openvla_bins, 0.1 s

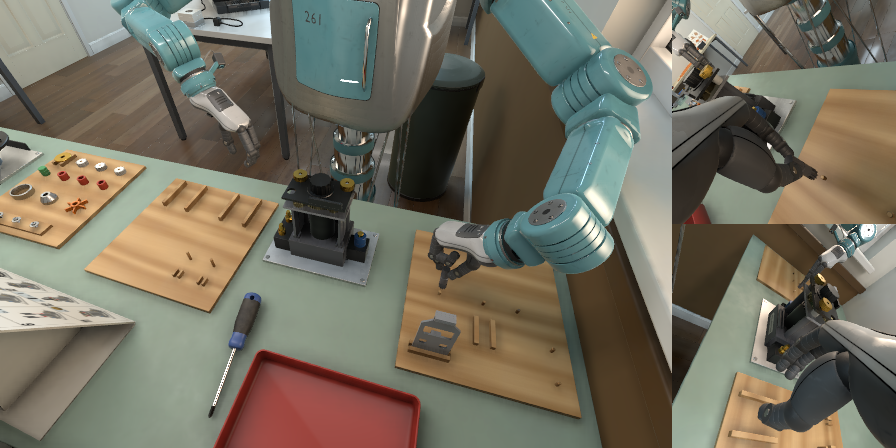R -201 -150 705, -1 67 74, 78 47 -41, 43, tips 14 18 124, 21 75 125, 4 75 125. L 192 78 570, 0 67 74, 69 54 -48, 1, tips 15 -37 124, 16 -61 125, 6 -44 67. Base. Camera 567, 1 -67 -74

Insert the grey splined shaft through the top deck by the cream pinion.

128 128 128 128 128 128 113 128 128 128 128 128 128 128 128 128 118 118 115 128 128 128 0 128 128 128 128 128 128 128 128 128 128 128 128
